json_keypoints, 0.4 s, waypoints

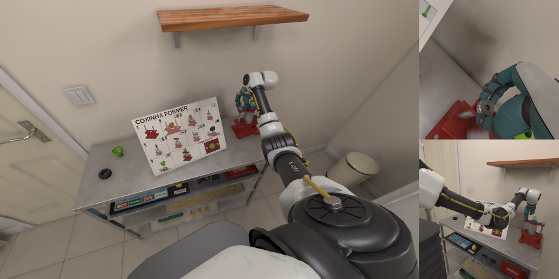R 594 -507 198, -1 -1 -100, 100 3 -1, 18, tips 15 30 124, 24 62 125, 7 64 125, -10 41 58, -21 40 52. Base. Head -27 48. Camera 62 -42 698, 59 -30 -75, -45 -89 0
{"arm": {"points": [594.2, -506.8, 317.9, 574.3, -508.0, 198.1, 612.7, -506.9, 197.8], "thumb": [15.5, 29.7, 124.2], "index": [24.5, 62.2, 125.3], "middle": [6.7, 64.0, 124.5], "ring": [-9.5, 40.7, 57.8], "little": [-21.3, 40.5, 52.4]}, "base": [0.0, 0.0, 0.000], "head": [-0.471, 0.838]}

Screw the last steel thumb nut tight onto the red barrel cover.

{"arm": {"points": [594.6, -506.7, 318.7, 581.9, -505.8, 198.8, 605.3, -508.2, 198.6], "thumb": [19.9, 67.3, 106.8], "index": [20.6, 42.2, 117.1], "middle": [5.6, 46.9, 116.5], "ring": [-10.1, 41.7, 56.4], "little": [-21.4, 42.0, 50.9]}, "base": [-0.1, -0.1, 0.000]}
